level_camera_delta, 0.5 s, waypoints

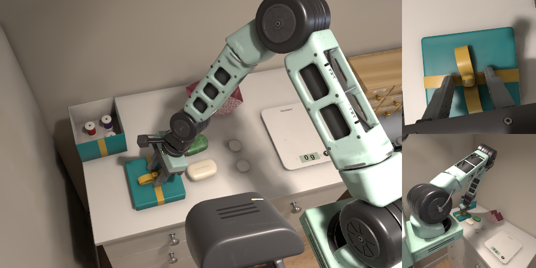R -51 967 483, -37 91 -17, -40 0 92, 44. Camera 1016, 6 84 54, 100 -7 0

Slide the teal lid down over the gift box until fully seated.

R500500500500501500466
